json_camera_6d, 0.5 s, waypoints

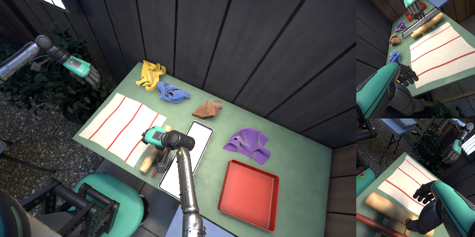R -104 116 695, -11 42 90, -87 -48 12, 52, tips 15 14 124, 21 81 125, 4 80 125, -12 81 122, -27 83 109. L -437 -169 788, -6 44 90, -95 -29 8, 46, tips 15 -16 124, 21 -77 125, 4 -77 125, -12 -78 122, -27 -80 109. Base. Camera 1560, 5 -43 -90
{"right": {"position": [-0.104, 0.116, 0.695], "rotation": [-0.484, 0.772, -0.412, -0.869, -0.481, 0.119], "gripper": 0.052, "thumb": [0.015, 0.014, 0.124], "index": [0.021, 0.081, 0.125], "middle": [0.004, 0.080, 0.125], "ring": [-0.012, 0.081, 0.122], "little": [-0.027, 0.083, 0.109]}, "left": {"position": [-0.437, -0.169, 0.788], "rotation": [-0.294, 0.853, -0.431, -0.954, -0.289, 0.081], "gripper": 0.046, "thumb": [0.015, -0.016, 0.124], "index": [0.021, -0.077, 0.125], "middle": [0.004, -0.077, 0.125], "ring": [-0.012, -0.078, 0.122], "little": [-0.027, -0.080, 0.109]}, "base": [0.000, 0.000, 0.000]}

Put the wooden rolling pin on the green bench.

{"right": {"position": [-0.106, 0.109, 0.697], "rotation": [-0.453, 0.792, -0.409, -0.890, -0.432, 0.148], "gripper": 0.052, "thumb": [0.015, 0.013, 0.124], "index": [0.021, 0.080, 0.126], "middle": [0.004, 0.080, 0.125], "ring": [-0.012, 0.081, 0.122], "little": [-0.027, 0.083, 0.109]}, "left": {"position": [-0.437, -0.169, 0.788], "rotation": [-0.294, 0.853, -0.432, -0.954, -0.288, 0.081], "gripper": 0.046, "thumb": [0.015, -0.016, 0.124], "index": [0.021, -0.077, 0.125], "middle": [0.004, -0.078, 0.125], "ring": [-0.012, -0.078, 0.122], "little": [-0.027, -0.081, 0.109]}, "base": [0.000, 0.000, 0.000]}
